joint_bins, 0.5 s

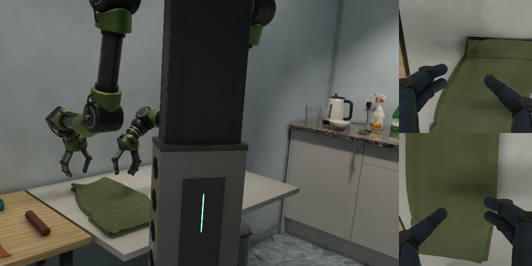R joints -34 13 70 50 -81 89, 409 133 116, -8 14 -99, 46 -87 -17, 53, tips 0 -36 145, 12 34 147, -12 34 147. L joints 24 3 83 42 -84 90, 477 315 101, 1 -3 -100, 47 -88 3, 53, tips 0 36 146, 12 -34 147, -12 -34 146. Torso joints 816. Base. Camera -1155 361 605, 93 -32 -20, -31 -95 6

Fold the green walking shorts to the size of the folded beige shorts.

142 174 59 121 133 104 107 128 128 128 128 128 128 128 128 128 130 121 134 139 127 124 107 128 128 128 128 128 128 128 128 128 128 128 128 128
